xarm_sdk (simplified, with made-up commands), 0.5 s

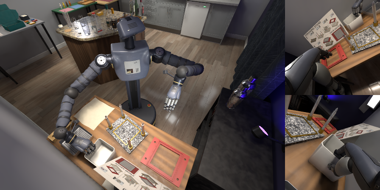R 611 -357 74, 14 25 -96, 48 83 29, 0, tips 16 40 123, 21 54 125, 4 51 125, -13 48 122, -28 49 109. L 480 190 253, 7 -6 -100, -76 64 -9, 96, tips 15 12 123, 21 -106 124, 4 -106 125, -13 -107 122, -28 -104 102. Base. Camera 972 -70 950, -65 11 -75, 19 98 -2
right.set_servo_cartesian([611.3, -357.2, 74.2, 163.2, -0.1, 150.2])
right.set_gripper_position(0)
right.move_thumb(15.8, 39.6, 123.2)
right.move_index(21.4, 53.7, 125.1)
right.move_middle(4.4, 50.7, 124.9)
right.move_ring(-12.7, 47.9, 121.8)
right.move_little(-27.5, 49.4, 109.1)
left.set_servo_cartesian([480.3, 189.5, 253.1, -175.0, 0.0, -129.9])
left.set_gripper_position(850)
left.move_thumb(15.1, 12.0, 123.1)
left.move_index(21.1, -105.7, 124.2)
left.move_middle(4.0, -106.2, 125.3)
left.move_ring(-12.5, -106.9, 121.5)
left.move_little(-28.1, -104.4, 102.2)
base.move(0.0, 0.0, 0.0)

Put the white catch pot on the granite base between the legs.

right.set_servo_cartesian([611.4, -357.6, 130.7, 163.1, 0.0, 150.2])
right.move_thumb(17.7, 58.6, 115.2)
right.move_index(19.8, 43.2, 120.6)
right.move_middle(4.7, 45.1, 122.1)
right.move_ring(-12.0, 44.9, 120.3)
right.move_little(-27.9, 48.7, 108.9)
left.set_servo_cartesian([480.2, 189.6, 253.2, -175.0, 0.0, -129.9])
